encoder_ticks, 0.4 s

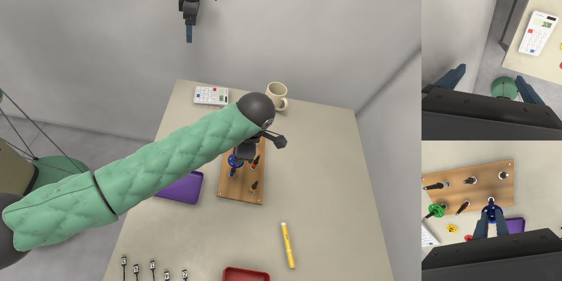R joints 91 18 -87 57 -92 92 -140, 1020 -83 137, 0 0 -100, 0 -100 0, 17. L joints 130 -17 137 95 50 60 129, 812 436 200, 0 0 -100, 0 -100 0, 110. Torso joints 627. Camera 919 -429 728, 2 56 -83, 99 8 8
3078,2249,1057,2698,1005,3097,450,17,3523,1854,3606,3129,2614,2736,3517,110,627

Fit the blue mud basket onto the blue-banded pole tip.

3078,2239,1058,2676,1011,3105,440,0,3523,1853,3606,3129,2614,2736,3517,110,627
